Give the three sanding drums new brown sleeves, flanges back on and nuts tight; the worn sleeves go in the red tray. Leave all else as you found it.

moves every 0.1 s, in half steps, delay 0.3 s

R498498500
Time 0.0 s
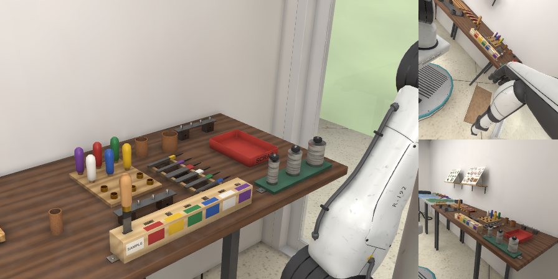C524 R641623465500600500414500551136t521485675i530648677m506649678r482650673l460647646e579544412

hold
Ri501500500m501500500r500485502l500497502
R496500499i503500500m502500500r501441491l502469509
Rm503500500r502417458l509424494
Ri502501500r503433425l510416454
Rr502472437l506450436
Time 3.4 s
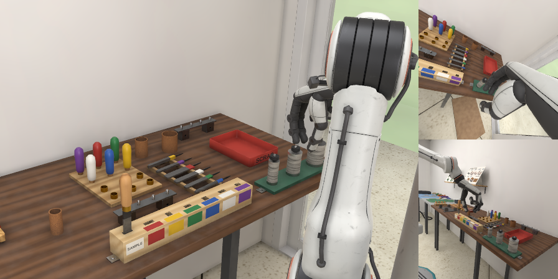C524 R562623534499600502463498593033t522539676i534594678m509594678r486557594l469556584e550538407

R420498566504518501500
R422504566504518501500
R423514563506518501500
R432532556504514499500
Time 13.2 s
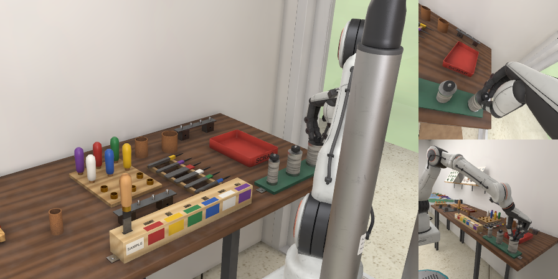C524 R591650604498600505454494589017t517543676i535583678m508581677r486561579l469560572e575551484

R506498538t502502499i500507500m500507500r500499502l500499502
R495498545t505499499i500512500m500512501l501496504
R477498544t507502499i499510500m501512501r500497508l500499506
R461498533t510506499r500498506l502497505
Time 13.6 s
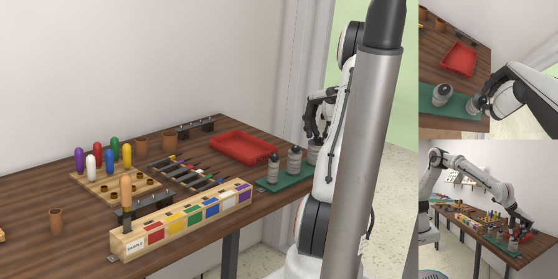C524 R591649608498600505454494589032t516533677i535587678m508584677r486561579l469560572e576552487

R450496514t513512499r500496506l501499507
R451496486t519512499m500501500r500498505l501499506
R465498459t517504500
R500498453t503500500r500500503l501500502
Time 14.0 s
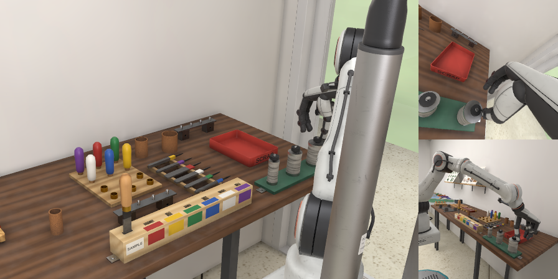C524 R588650616499600505453495588047t508529675i534598678m509597678r486558587l469556579e576556493

R525496455t496498501r500501502
R538498470t494498501r500501502
R540498487t493496501
R536498512t492497501
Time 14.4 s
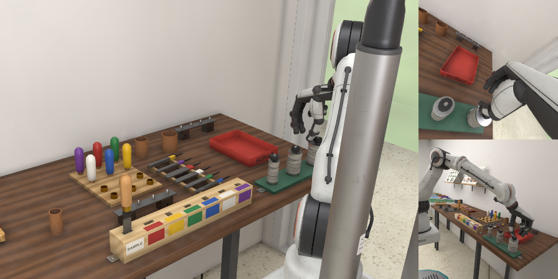C524 R583649609498600506454494589039t527537675i534598678m509598678r486556592l470555584e573552488

R526498532t491500500
R505500544t491505500
R485500543t494509499
R466500528t499510499
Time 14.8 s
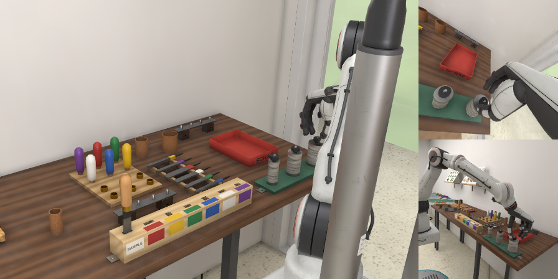C524 R590649608497600506455494589049t524528678i534598678m509598678r486557593l470555584e575552486

R457500509t504509499
R461498486t507507499
R472500468t508502500
R493500459t508497501
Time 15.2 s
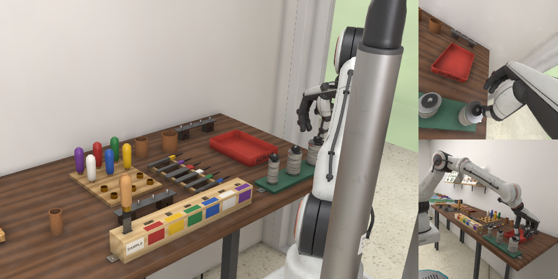C524 R587649615497600505454494589042t513535676i534598678m509598678r486557593l470555584e576556492

R515500457t506493502
R535500468t502490502
R544498485t497488502
R538500510t493489501
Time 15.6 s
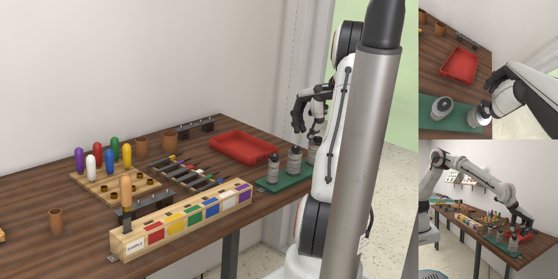C524 R582649609497600506454494589031t524545675i534598678m509598678r486557593l470555584e573552488

R526500532t490494500
R505500544t491501500
R485498543t494506499
R466498528t498511499
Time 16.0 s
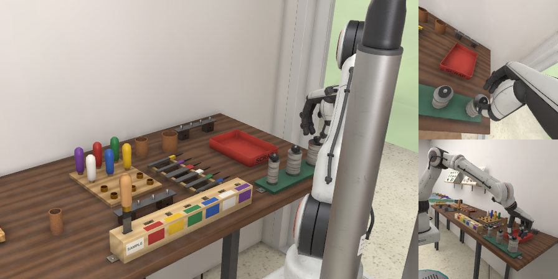C524 R590649608497600506455494589049t526527677i534598678m509598678r486557593l470555584e575552486

R455498511t502512499
R459498486t507511499
R470500466t510506500
R493500457t510499501
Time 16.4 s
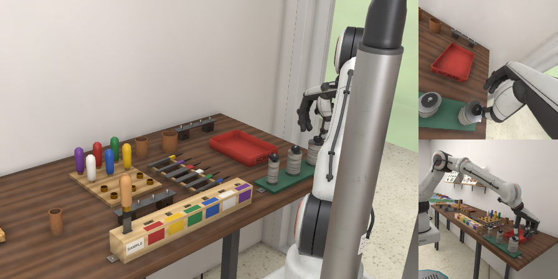C524 R587649615498600505454494589047t512530676i534598678m509598678r486557593l470555584e576556492

R515500457t507494502
R533500468t503490502
R542500485t498488502
R538500510t494489502
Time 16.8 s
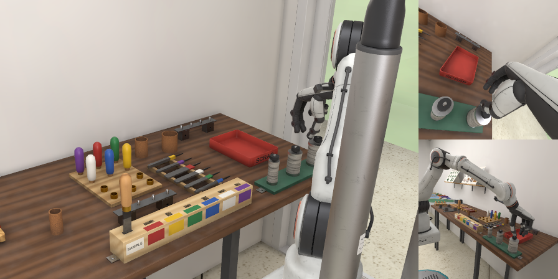C524 R583648609498600506454494589031t524545675i534598678m509598678r486557593l470555584e573552487

R526500532t490494501
R505498544t490501500
R485498543t493507499
R466498530t498511498
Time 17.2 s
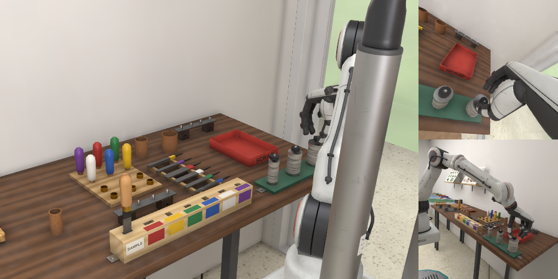C524 R590649608497600506455494589049t528527678i534598678m509598678r486557593l470555584e575552486

R457498509t503512498
R459498484t507510499
R470498466t510504500
R493500459t509497501
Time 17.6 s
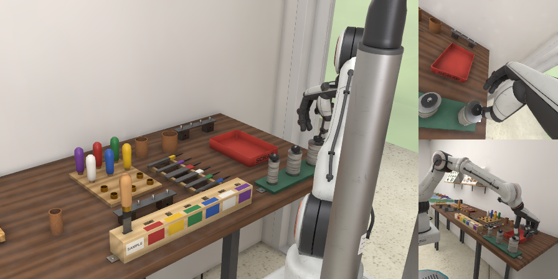C524 R587649616498600505454494589046t512531676i534598678m509598678r486557593l470555584e576556492

R515502457t506494502
R535500468t502491503
R544498485t498489503
R538500510t494490502
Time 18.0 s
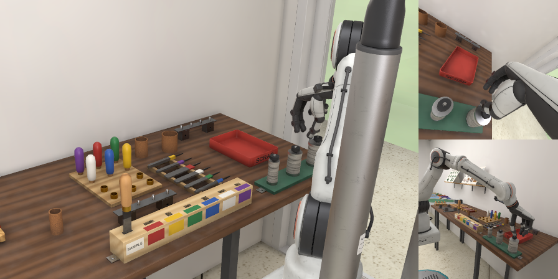C524 R582648609497600506454494589032t525545674i534598678m509598678r486557593l470555584e573552487

R526500532t491494500
R505500544t490501499
R485498543t493507499
R466498528t497511499
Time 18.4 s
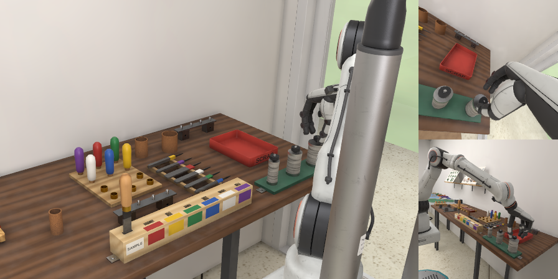C524 R590648608497600506455494589049t527528678i534598678m509598678r486557593l470555584e575552486

R455496509t502511499
R457496487t507510499
R470500466t510504500
R493500457t510498501
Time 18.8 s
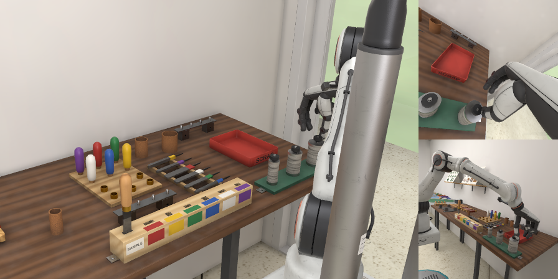C524 R587648615498600505454494589046t511531677i534598678m509598678r486557593l470555584e576556492

R517502457t507494501
R536500470t503492501
R540498487t498492501
R536498510t494494501
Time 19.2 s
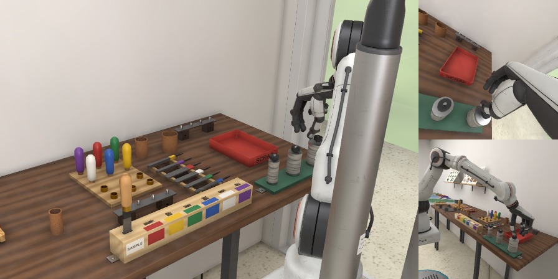C524 R583648609498600506454494589034t525543675i534598678m509598678r486557593l470555584e573552487

R524500533t493498500
R503500544t494503500
R482500541t497507499
R464498526t501508500
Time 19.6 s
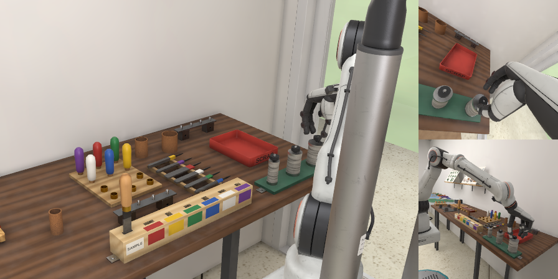C524 R590648608497600506455494589048t525528677i534598678m509598678r486557593l470555584e575552486

R455498507t504506500
R461498486t505503500
R474498468t506499500
R497498458t504496501
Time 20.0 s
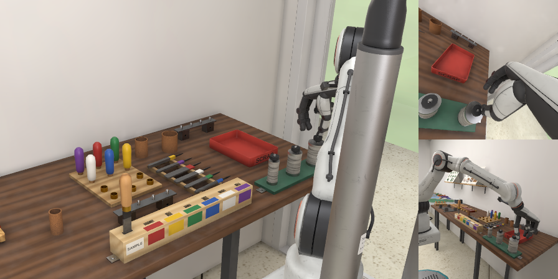C524 R587648616497600505454494589041t515536676i534598678m509598678r486557593l470555584e576556492

R517500457t502494501
R536500470t498494501
R540498483498500500500t496494501
R534500484493500497500t494497500
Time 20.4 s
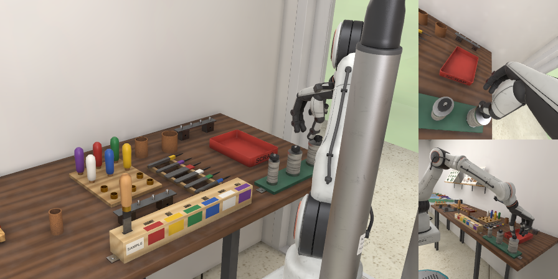C524 R583648609498600506454494589038t525539676i534598678m509598678r486557593l470555584e573552487

R519502481489498494500t496500500
R508502485491498495500t499502500
hold
hold
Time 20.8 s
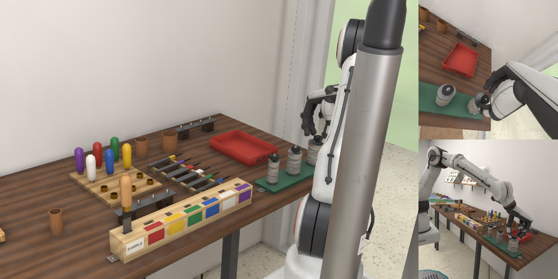C524 R590648604499600503455497589044t522532677i534598678m509598678r486557593l470555584e575551485

hold
hold
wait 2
Rt500507500i500494500m500496501
hold
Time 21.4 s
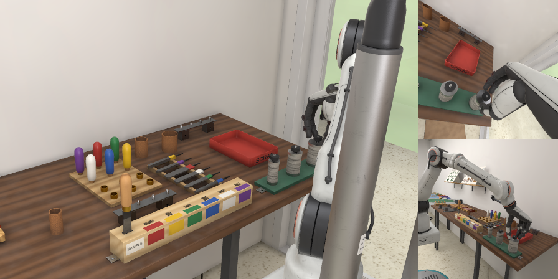C524 R591649603500600500454500589042t521534677i534598678m509598678r486557593l470555584e575551485

Rt500506500i500494500m500495500
Rt500506500i500494500m500494500
Rt500505500i500494500m500494500
Rt500506500i500494500m500494500
Rt500506499i500494499m500494499
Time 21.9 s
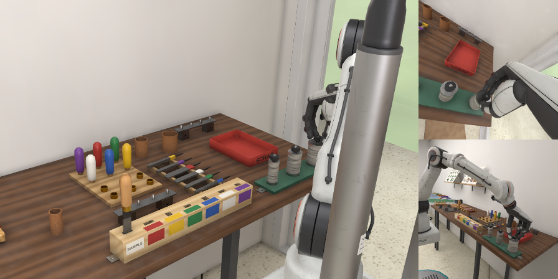C524 R591649603500600500454500589029t521542677i534592678m509593678r486557593l470555584e575551485

Rt500502499i500498499m500498499
R500498498t500507498i499497499m500497498r500500499l500500499
Rt501512496i499495498m500495497r500500496l500500497
Rt501514496i499494498m500493497l501501496
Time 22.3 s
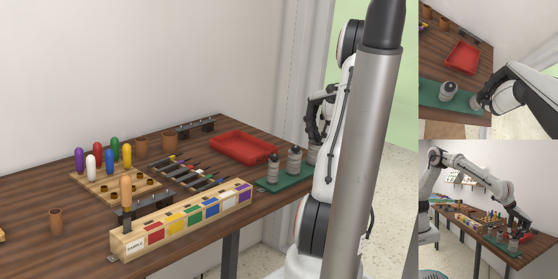C524 R591649603500600500454500589019t521546677i534586678m509588679r486557593l470555584e575551485

Rr500500496l501501496
R500492498r500500496l501501496
R500484498r500501496
R498476498r500501496l500501497
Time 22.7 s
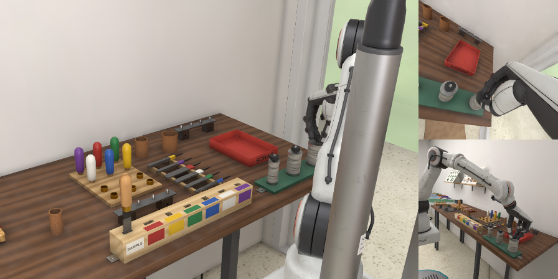C524 R591649603500600500454500589018t522547677i534585678m509588678r486557590l470556581e575551485

R498470498r500501496l500501497
R493468507
R485472521r499501497l500501497
R470482541
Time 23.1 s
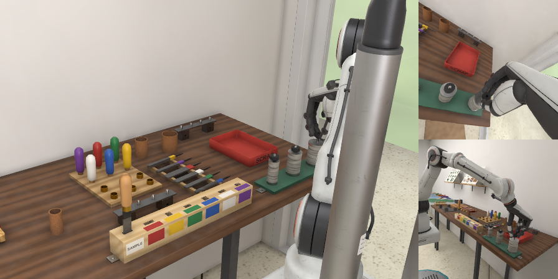C524 R591645603500600500454500589018t521547677i534585678m509588678r486557584l470558576e575551485

R455492562r500502498l500501498
R447506575
R447522575
R456546566r499502499
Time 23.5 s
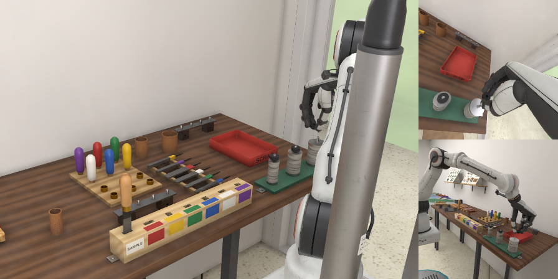C524 R586640610500600500454500589018t521547677i534585678m509588678r486558581l469559573e574552487

R468570550
R477584534
R487584518
R493572507
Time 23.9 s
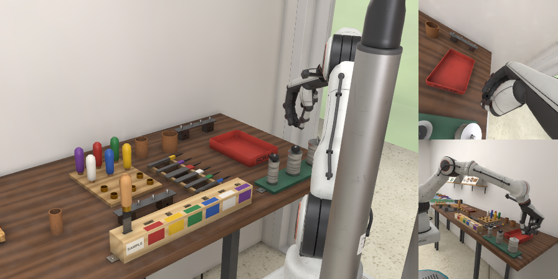C524 R576648626500600499454501589018t521547677i534585678m509588678r486560580l469559572e572561500

R498556500
R500540498
R502528498
R502518498
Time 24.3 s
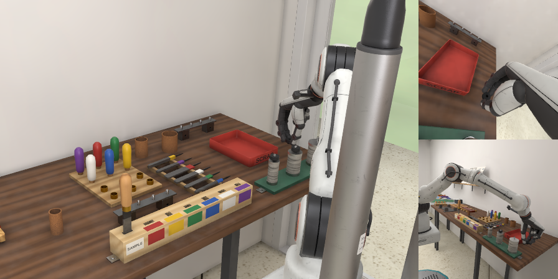C524 R574665630500600499454501589018t521547677i534585678m509588678r486561580l469559572e572569507

R502514498
R499510496
R499504496
hold
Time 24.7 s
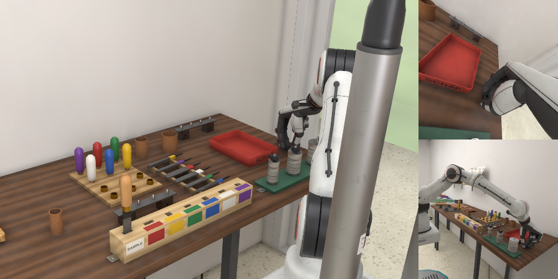C524 R574671630500600500454500589018t521547677i534585678m509588678r486561580l469559572e572571509

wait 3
Rt501506499i499497500m500496499
Rt501500500i500499500m500499500
Rt500499500i500501500m500501500
R499502496t500498500i500501500m500502500
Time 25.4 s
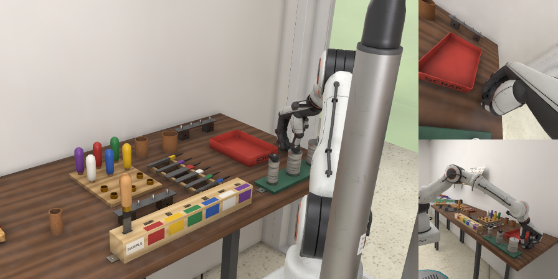C524 R574672630500600500454500589018t521547676i534585678m509588678r486561580l469559572e572571509

R499494496t500497500i500502500
R499480496t500496500i500503499m500503499
R499454496t500491500i500509499m500508499r500498505l501498504
R501428496t500487500i500513500m500513500l500498504
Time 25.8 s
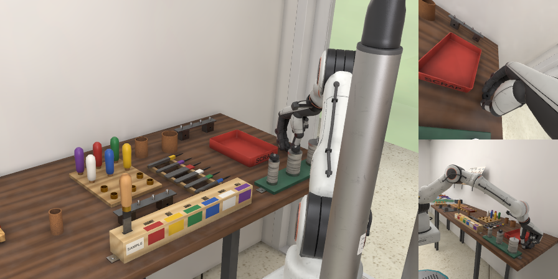C524 R574672630500600500454500589021t521546676i534587678m509590678r486561580l469559572e572571509

R506410489t500484500i500516500m500515500r501496506l501497508
R513402480t500488500i500512500m500511500r500498507l500499505
R522408464t500493500r500499506l501500504
R532426448r500501505l501500502
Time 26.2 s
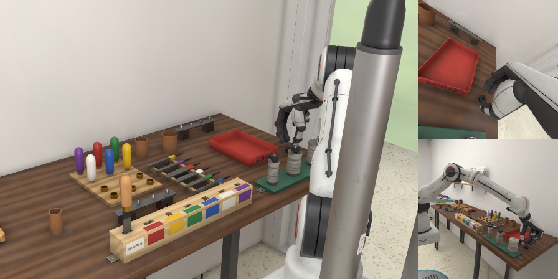C524 R574663630500600500454500589040t521536677i534596678m509598678r486559584l469557576e572568506

R543454430500500502500r500500503l501499503
R550480419r500500503l500500502
R550504419500500502500l500500502
R543518430
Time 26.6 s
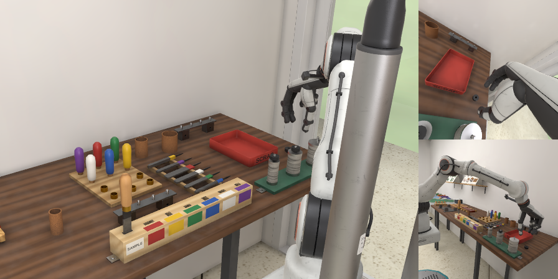C524 R578644623500600501454499589063t521525677i534608678m509609678r486557591l469556582e572559497

R529530453
R516536473
R506540487
R501532496
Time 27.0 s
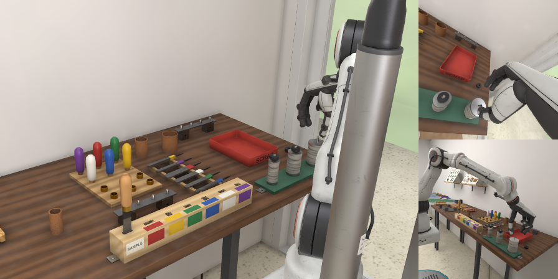C524 R589644606499600503454497589063t521524677i534608678m509609678r486557594l469556584e574551485

R500524498
R498516498
R498508498
hold
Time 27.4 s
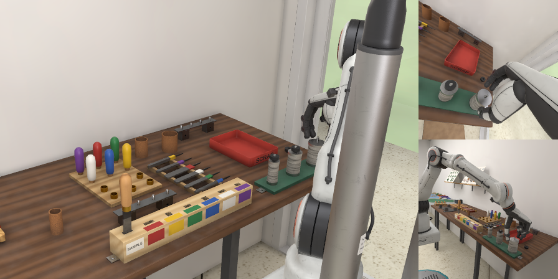C524 R591651603499600502454498589063t521524677i534608678m509609678r486557594l469556584e575551485

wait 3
Rt500505500i499496500m500495500
hold
Rt500505500i500496500m500495500
Rt500504500i500496500m500495500
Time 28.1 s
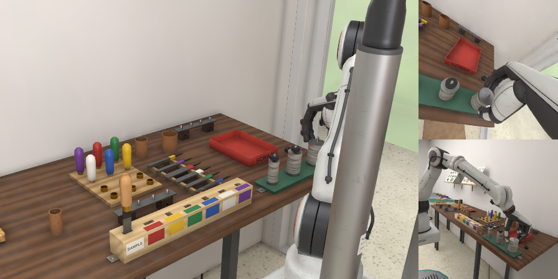C524 R591654603499600502454498589063t521524677i534608678m509609678r486557594l469556584e576552486

Rt500504500i500496500m500495500
Rt500504500i500496500m500495500
Rt500499500i500501500m500501500
Rt500505499i500499500m499498499r500500499l501500499
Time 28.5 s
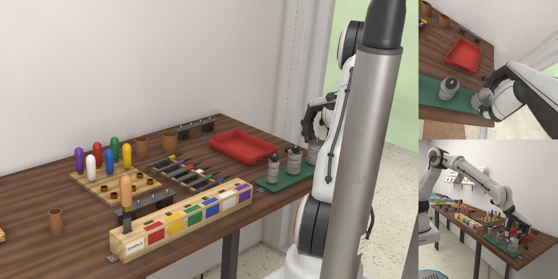C524 R591654603499600502454498589052t521530677i534603678m509603678r486557594l469556584e576552486

Rt501511498i499496499m499495498r500500496l501501496
Rt501515497i499493499m500492498
R500492498r500500496l501501496
R500480498i500493499m500492498r500500496l501501497
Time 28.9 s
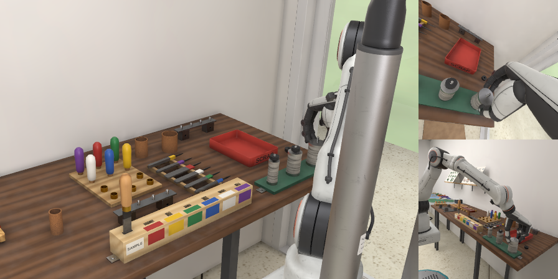C524 R591654603499600502454498589049t521531677i534602678m509602678r486557594l470556584e576552486

R500468498r500500496l501501497
R498458498r500501496l500501497
R494456503r500501496l500500497
R486460514t501513497r499501496l500501497
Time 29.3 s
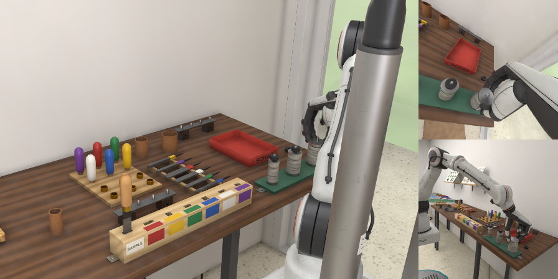C524 R591652603499600502454498589045t522534676i534601678m509600678r486557588l470557579e575552486

R474472537
R459486561r499501497l500501497
R447504573
R446518578502500500500r500502498
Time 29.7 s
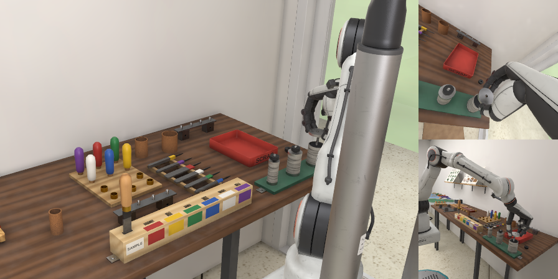C524 R590644605499600502454498589045t521534676i534601678m509600678r486558583l470558575e574550485

R450542569
R462568553
R475582534i498493499r500502499
R489580518
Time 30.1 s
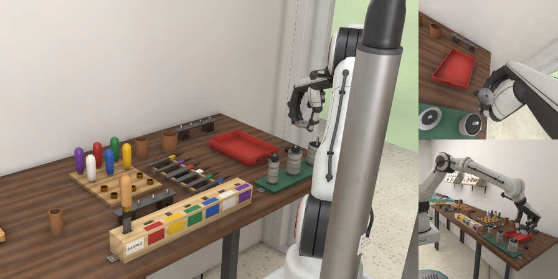C524 R580644620499600501454499589045t522534676i534601678m509600678r486559580l469559572e573558496

R495566505
R498550498
R500534498
R502522498
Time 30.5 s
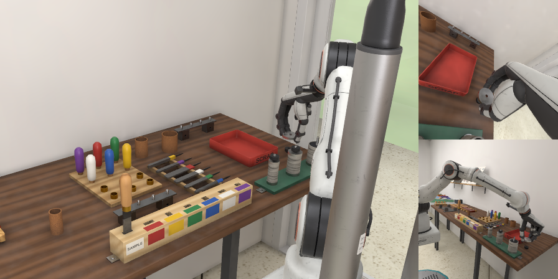C524 R574661629499600501454499589045t522534676i533601678m509600678r486561579l469559572e572567505

R501514496
hold
hold
R500500498
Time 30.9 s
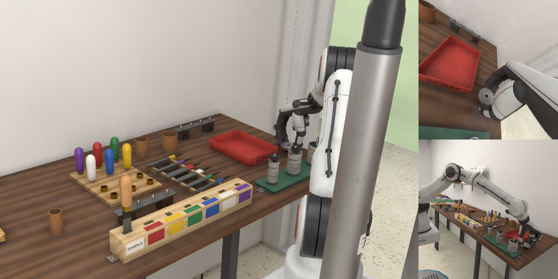C524 R574669629499600502454498589045t522534676i533601678m509600678r486561579l469559572e572569507

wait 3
R500502498
R500504498
Rt500514498m500494499
hold
hold
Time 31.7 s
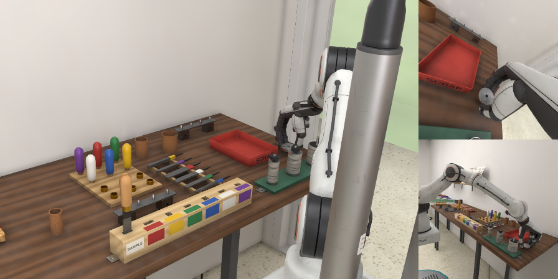C524 R574670629499600502454497589045t522533676i533600678m509599677r486561579l469559572e572569507

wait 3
Rt500507499i500496499m500497499
Rt501500500i500499500m500499500
Rt500499500i500501500m500501500
R499500496t500499500i500502500m500502500
R499490496t500498500i500503500m500503500
R500478498t500497500i500503500m500503500
R500460498t500494500i500505500m500506500r500498505l500498505
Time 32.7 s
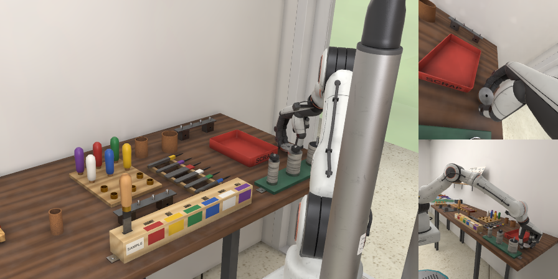C524 R574671629499600502454498589048t521531677i534602678m509600678r486561579l469559572e572570508

R501444496l500498504
R505424491r500497509l501498508
R509412482r500499506l501499505
R517410469r499500505l500500504
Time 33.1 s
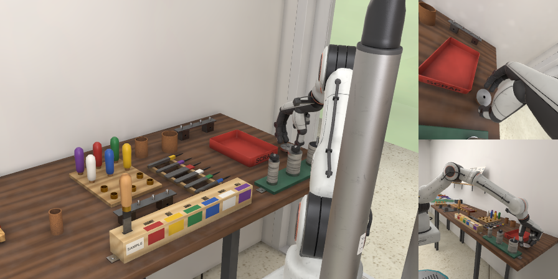C524 R574665629499600502454498589058t521527677i534607678m509606678r486560582l469558575e572568506

R527420455r500500503l500500502
R541446439r500500503l500500502
R549470425l501500502
R548496423r500499502l501500502
